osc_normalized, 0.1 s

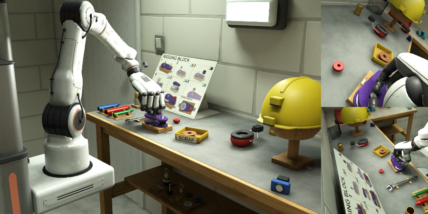R 534 102 59, 1 0 -100, 11 -99 0, 2, tips 24 49 154, 26 81 157, 9 64 89, -14 61 79, -31 59 73. Base. Camera -511 -1127 533, 64 72 -26, 74 -67 -1

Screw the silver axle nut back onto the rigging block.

[-0.002, 0.006, 0.000, 0.001, 0.000, -0.307, 1.00, 0.000, 0.000, 0.000, 0.000, 0.000, 0.000, 0.000, 0.000, 0.000, 0.000, 0.000, 0.000, 0.000, 0.000, 0.000, 0.000, 0.000, 0.000]
